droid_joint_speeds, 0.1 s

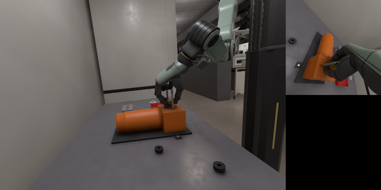R joints -65 25 77 -42 -101 52, 428 433 125, -2 -35 -94, 100 -5 -1, 19, tips 21 37 148, 31 75 149, 8 75 149, -13 49 76. Torso joints 771. Camera 391 964 260, 27 -94 -19, -96 -26 -10

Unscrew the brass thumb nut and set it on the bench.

[0.08, -0.53, 0.80, 0.36, 0.79, -1.39, 0.97, -0.003, -0.011, 0.011, 0.000, 0.000, 0.000, 0.000, 0.000, 0.000, 0.000, 0.004, -0.015, 0.000]
